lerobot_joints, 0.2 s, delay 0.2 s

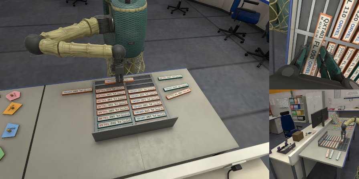R joints 101 55 85 131 -82 -89 -9, 542 -168 88, -1 -1 -100, 100 -7 -1, 29. Torso joints 538. Base. Camera 1237 -272 817, -61 20 -77, 25 97 5
{"j1.pos": 101.3, "j2.pos": 54.5, "j3.pos": 84.5, "j4.pos": 131.4, "j5.pos": -82.3, "j6.pos": -89.0, "j7.pos": -9.4, "grip.pos": 26, "t1.pos": 538.2, "forward.pos": 0.0, "left.pos": 0.0, "turn_left.pos": 0.0}

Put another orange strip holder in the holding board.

{"j1.pos": 99.7, "j2.pos": 40.3, "j3.pos": 85.0, "j4.pos": 125.5, "j5.pos": -83.1, "j6.pos": -86.6, "j7.pos": -2.6, "grip.pos": 18, "t1.pos": 538.5, "forward.pos": -0.1, "left.pos": 0.0, "turn_left.pos": 0.0}
